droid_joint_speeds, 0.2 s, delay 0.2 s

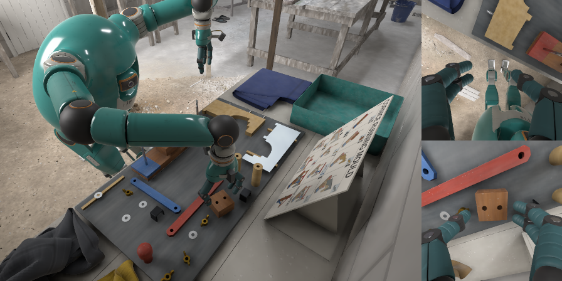R joints 108 75 -84 71 -79 84 152, 602 -389 76, -1 0 -100, 68 74 -1, 66, tips 0 -42 145, 12 41 146, -12 41 146. L joints 117 63 -61 116 -73 101 -8, 425 117 202, 0 0 -100, 0 -100 0, 60, tips 0 40 145, 12 -38 147, -12 -38 147. Torso joints 381. Base. Camera 689 -826 686, -19 72 -67, 97 24 -2

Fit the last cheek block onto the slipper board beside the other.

[-0.03, -0.02, 0.00, -0.01, -0.01, -0.03, 0.00, 0.48, 0.000, 0.000, 0.000, 0.000, 0.000, 0.000, 0.000, 0.000, 0.000, 0.00, 0.00, 0.00, 0.00, 0.00, 0.00, 0.00, 0.52, 0.000, 0.000, 0.000, 0.000, 0.000, 0.000, 0.000, 0.000, 0.000, 0.000, 0.000, 0.000, 0.00]
